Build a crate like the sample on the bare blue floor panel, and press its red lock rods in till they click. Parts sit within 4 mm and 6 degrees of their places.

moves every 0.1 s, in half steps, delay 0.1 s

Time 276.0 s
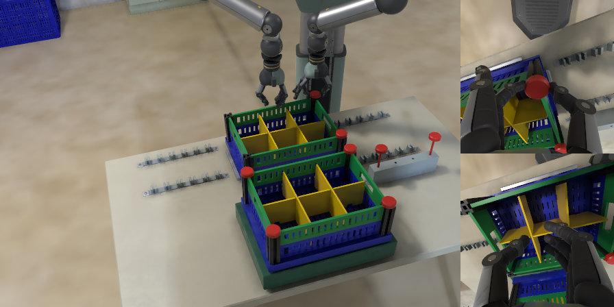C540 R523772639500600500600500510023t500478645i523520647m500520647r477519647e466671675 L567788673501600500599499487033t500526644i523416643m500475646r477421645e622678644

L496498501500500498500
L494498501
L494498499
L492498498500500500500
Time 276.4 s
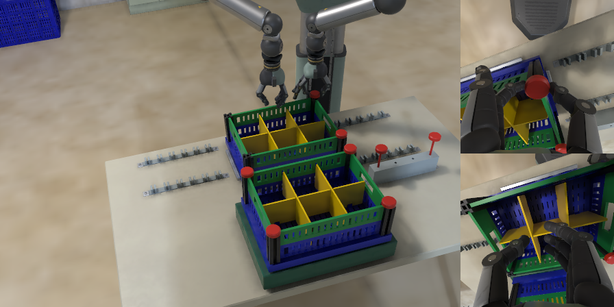C540 R523772639500600500600500510023t500478645i523520647m500520647r477519647e466671675 L567788673502600500599498487033t500527644i523416643m500476646r477421645e621678644

hold
hold
hold
L497498495
L498498491
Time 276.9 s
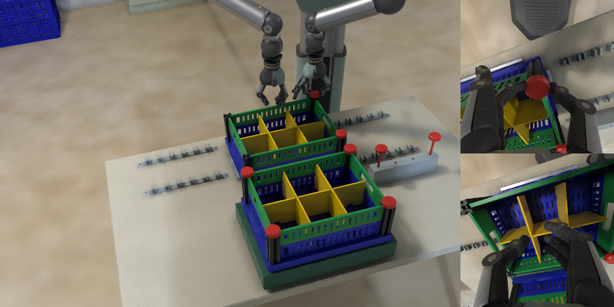C540 R523772639500600500600500510023t500478645i523520647m500520647r477519647e466671675 L566788673502600501599498487033t500527644i523416643m500476646r477421645e620678644

L498496489
L500496492498500500500
L497498493
L499498496
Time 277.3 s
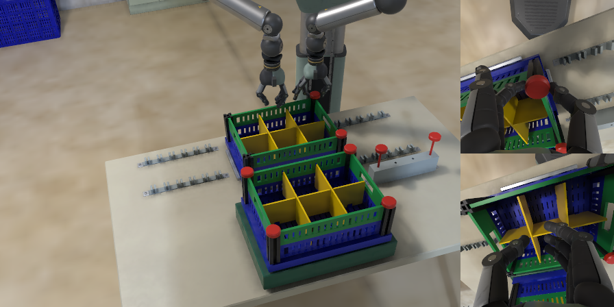C540 R523772639500600500600500510023t500478645i523520647m500520647r477519647e466671675 L567788672502600500599498487033t500527644i523416643m500476646r477421645e621678644

L502496498
L506496499498500502500
L510498502497500504500
L514498503499500504500
